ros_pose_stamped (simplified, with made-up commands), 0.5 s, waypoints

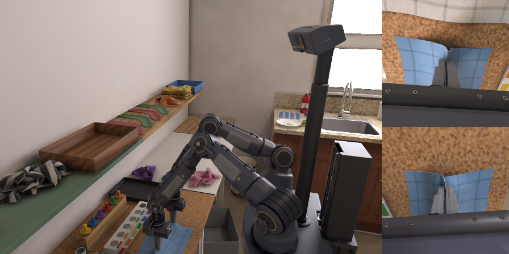R 519 -86 787, 0 0 -100, -100 1 0, 2. L 522 104 788, 0 0 -100, 100 -1 0, 2. Base. Camera 122 991 1670, 26 -91 -33, -96 -29 1
right_pose: {position: {x: 0.5189, y: -0.0857, z: 0.7874}, orientation: {x: -0.703, y: 0.711, z: 0.000, w: 0.001}}
right_gripper: {position: 0.0023}
left_pose: {position: {x: 0.5215, y: 0.1036, z: 0.7877}, orientation: {x: 0.712, y: 0.702, z: -0.001, w: 0.002}}
left_gripper: {position: 0.0022}
base: {forward: 0.0000, left: 0.0000, turn_left: 0.000}

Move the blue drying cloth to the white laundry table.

right_pose: {position: {x: 0.5156, y: -0.0865, z: 0.8522}, orientation: {x: -0.703, y: 0.711, z: -0.001, w: -0.001}}
right_gripper: {position: 0.0000}
left_pose: {position: {x: 0.5183, y: 0.1036, z: 0.8521}, orientation: {x: 0.712, y: 0.702, z: -0.001, w: 0.000}}
left_gripper: {position: 0.0000}
base: {forward: 0.0001, left: 0.0002, turn_left: 0.000}
